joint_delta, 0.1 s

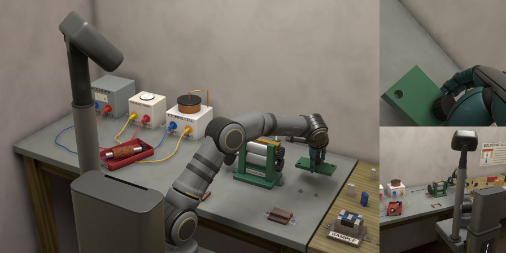R joints 16 37 -17 70 38 46 -47, 601 -208 68, 0 0 -100, 100 0 0, 52, tips 13 7 105, 17 71 105, 4 72 105. Torso joints 457. Base. Camera -874 -621 961, 76 46 -45, 51 -86 -1

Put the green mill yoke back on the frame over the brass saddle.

R487471474411458605574485t502527495i499481497m500490498 B500500500
